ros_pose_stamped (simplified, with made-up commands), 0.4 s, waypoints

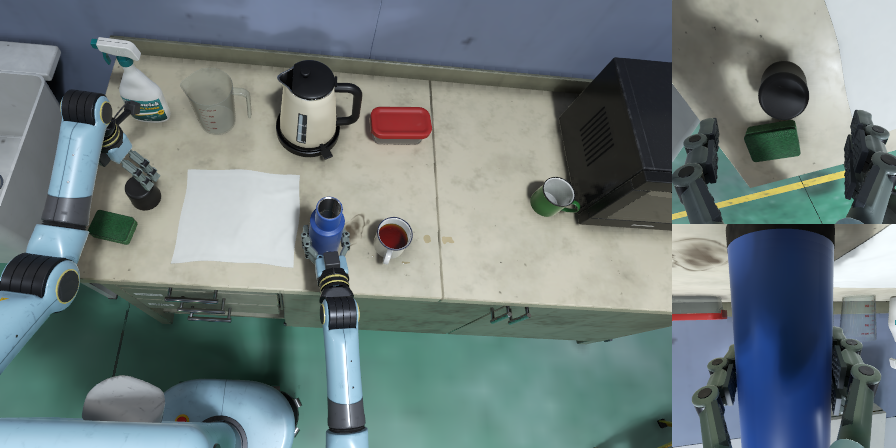R 522 -288 955, 92 16 -35, -17 98 -2, 72. L 623 172 995, 0 0 -100, -39 -92 0, 104. Camera 131 -243 1936, 39 -7 -92, 3 -100 9
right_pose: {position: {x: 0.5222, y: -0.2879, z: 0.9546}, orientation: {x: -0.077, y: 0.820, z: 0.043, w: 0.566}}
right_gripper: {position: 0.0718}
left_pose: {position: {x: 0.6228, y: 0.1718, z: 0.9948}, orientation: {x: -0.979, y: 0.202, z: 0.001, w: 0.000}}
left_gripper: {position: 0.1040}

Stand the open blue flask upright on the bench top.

right_pose: {position: {x: 0.5226, y: -0.2880, z: 0.9521}, orientation: {x: -0.075, y: 0.821, z: 0.045, w: 0.564}}
right_gripper: {position: 0.0997}
left_pose: {position: {x: 0.6229, y: 0.1718, z: 0.9947}, orientation: {x: -0.979, y: 0.202, z: 0.001, w: 0.000}}
